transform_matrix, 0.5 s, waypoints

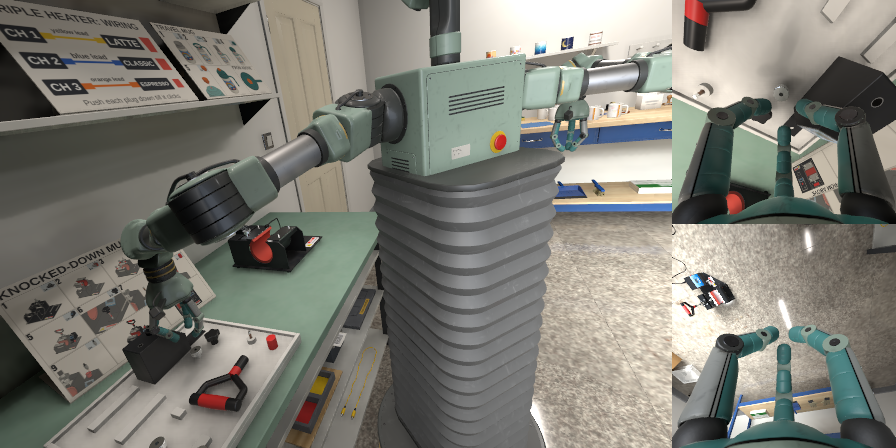R 103 -587 1096, 0 0 -100, 100 -6 0, 14, tips 0 -15 147, 13 8 146, -13 7 146. L 116 689 922, 1 0 -100, -35 94 0, 33, tips 0 24 146, 21 -13 147, -22 -12 147. Base. Camera -588 534 1372, 87 -32 -38, -39 -91 -15
right matrix: 0.058 0.998 0.000 0.103 0.998 -0.058 0.000 -0.587 0.000 0.000 -1.000 1.096; gripper: 0.014; thumb: 0.000 -0.015 0.147; index: 0.013 0.008 0.146; middle: -0.013 0.007 0.146
left matrix: -0.938 -0.348 0.007 0.116 -0.348 0.938 -0.001 0.689 -0.006 -0.004 -1.000 0.922; gripper: 0.033; thumb: 0.000 0.024 0.146; index: 0.021 -0.013 0.147; middle: -0.022 -0.012 0.147
base: 0.000 0.000 0.000

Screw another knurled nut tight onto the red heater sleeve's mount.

right matrix: 0.058 0.998 -0.001 0.104 0.998 -0.058 0.000 -0.586 0.000 -0.001 -1.000 1.096; index: 0.013 0.008 0.147; middle: -0.013 0.008 0.147
left matrix: -0.923 -0.386 0.005 0.113 -0.386 0.923 0.001 0.684 -0.006 -0.001 -1.000 0.864; index: 0.022 -0.013 0.147; middle: -0.021 -0.012 0.147
